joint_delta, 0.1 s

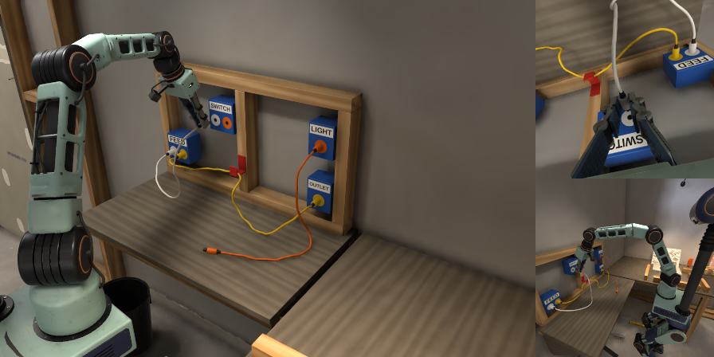R joints -46 28 -25 72 2 56 21, 632 278 291, 46 3 -89, -7 100 -1, 16. Torso joints 299. Camera -233 -777 776, 66 60 -45, 66 -75 -1

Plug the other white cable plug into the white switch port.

R510503506496506493481484
